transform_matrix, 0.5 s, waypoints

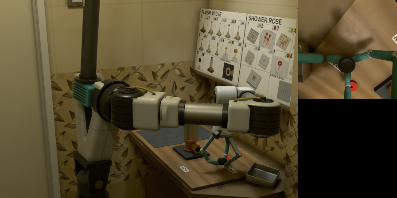R 477 -147 19, 0 1 -100, -5 100 1, 21, tips 0 -19 166, 13 8 167, -13 8 167. Camera -503 -1278 727, 49 83 -27, 86 -51 -2
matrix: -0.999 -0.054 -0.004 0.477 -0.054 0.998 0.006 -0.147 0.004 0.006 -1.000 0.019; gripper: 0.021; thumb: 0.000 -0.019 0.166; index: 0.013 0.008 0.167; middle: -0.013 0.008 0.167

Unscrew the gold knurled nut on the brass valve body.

matrix: -0.998 -0.055 -0.003 0.477 -0.055 0.998 0.002 -0.154 0.003 0.002 -1.000 -0.009; gripper: 0.006; thumb: 0.000 -0.017 0.166; index: 0.010 0.007 0.166; middle: -0.011 0.007 0.166
